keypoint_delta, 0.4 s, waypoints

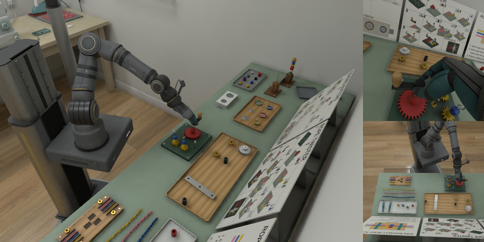R 55 731 859, 40 89 23, 50 0 -86, 7, tips 13 26 104, 13 54 105, 5 38 53. Base. Camera 826, 0 65 76, 100 0 0

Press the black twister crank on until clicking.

R496507505500501495494501508t501513496i501487496m500500500 B500501500
